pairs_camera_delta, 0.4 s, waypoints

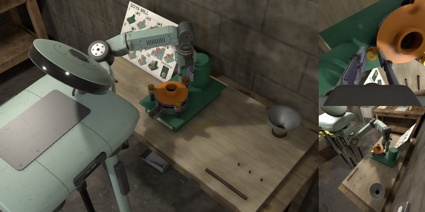R 120 -133 1647, 4 69 72, -92 31 -24, 35. Base. Camera 1285, -5 -69 -72

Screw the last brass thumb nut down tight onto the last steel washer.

position x=+0 y=+1 z=+0 rotation rx=-0.3 ry=-3.6 rz=-3.8 grip=-35 | base forward=+0 left=+0 turn_left=+0.0
